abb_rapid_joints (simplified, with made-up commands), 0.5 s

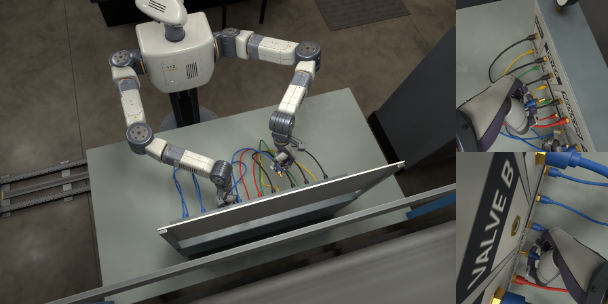R joints 90 3 -95 57 -101 73 -13, 704 67 52, 44 61 -66, -6 -71 -70, 3, tips 17 34 106, 19 57 110, 6 45 62, -10 44 55, -22 42 50. L joints 114 46 -103 90 -90 80 -31, 650 236 204, 45 -55 -70, -1 -79 61, 4, tips 17 -32 107, 18 -57 108, 6 -45 63, -11 -44 55, -22 -42 50. Torso joints 652. Base. Camera 981 -84 1350, -37 13 -92, 28 96 2
T_ROB_R: MoveAbsJ [90.1,2.7,-94.7,57.4,-100.7,72.9,-13.3], v10, fine, tool0;
T_ROB_R: g_MoveTo 2.8;
T_ROB_R: Set_thumb [17.0,33.7,106.3];
T_ROB_R: Set_index [18.7,57.4,110.0];
T_ROB_R: Set_middle [6.1,45.5,61.6];
T_ROB_R: Set_ring [-10.4,43.6,55.3];
T_ROB_R: Set_little [-22.2,42.2,50.3];
T_ROB_L: MoveAbsJ [114.1,46.2,-103.4,89.9,-89.5,80.0,-30.7], v10, fine, tool0;
T_ROB_L: g_MoveTo 3.6;
T_ROB_L: Set_thumb [16.9,-32.4,106.8];
T_ROB_L: Set_index [18.5,-56.8,108.3];
T_ROB_L: Set_middle [6.1,-45.4,62.6];
T_ROB_L: Set_ring [-10.7,-43.6,55.2];
T_ROB_L: Set_little [-22.4,-42.2,50.5];
Set_torso [651.6];
Set_base [0.0,0.0,0.0];

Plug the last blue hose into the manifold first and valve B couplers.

T_ROB_R: MoveAbsJ [89.9,1.6,-94.4,54.4,-100.4,72.6,-15.2], v30, fine, tool0;
T_ROB_R: g_MoveTo 0.0;
T_ROB_R: Set_thumb [19.6,51.7,95.1];
T_ROB_R: Set_index [23.0,35.5,94.2];
T_ROB_R: Set_middle [6.2,44.9,61.7];
T_ROB_R: Set_ring [-10.6,43.9,55.6];
T_ROB_R: Set_little [-21.6,41.8,50.8];
T_ROB_L: MoveAbsJ [114.0,46.1,-103.4,89.6,-89.5,79.9,-30.8], v10, fine, tool0;
T_ROB_L: g_MoveTo 0.0;
T_ROB_L: Set_thumb [18.1,-39.4,102.9];
T_ROB_L: Set_index [20.5,-43.8,101.3];
T_ROB_L: Set_middle [6.1,-45.4,62.7];
T_ROB_L: Set_ring [-9.9,-43.0,55.6];
T_ROB_L: Set_little [-22.0,-42.1,50.8];
Set_base [0.1,0.0,0.0];
